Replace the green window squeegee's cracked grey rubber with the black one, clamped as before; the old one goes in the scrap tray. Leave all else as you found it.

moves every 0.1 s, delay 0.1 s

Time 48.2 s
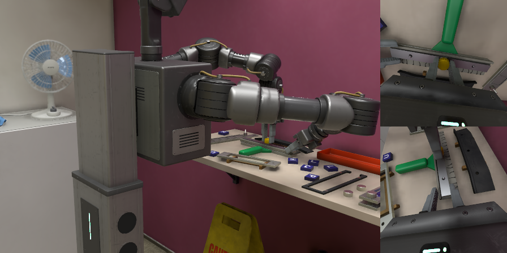C512 R594607641452564560577499564030e614554538 L578605662500600501435500576025e519522674

hold
hold
L500501501
hold
hold
L500501501500500500510
L500501501500500500509
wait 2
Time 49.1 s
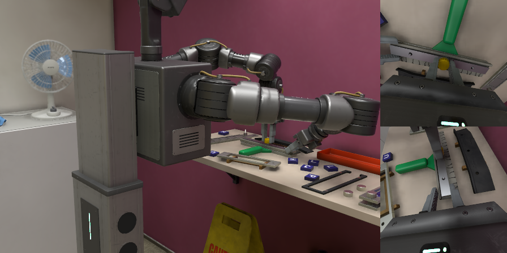C512 R594607641452564560577499564030e614554538 L578605663500600500435500576034e519522674

hold
hold
L500499500500512500500
L500499500500534500500
L500500500500552500500e498486496
L500500500500558500500
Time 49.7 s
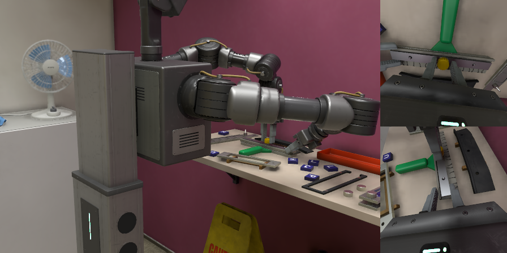C512 R594607641452564560577499564030e614554538 L578605663500600500460500592034e519520674

L500500501500559500500
L500500501499559500500
L500500500499559500500
L500500500500559500500
L500500500500559500500e500495496
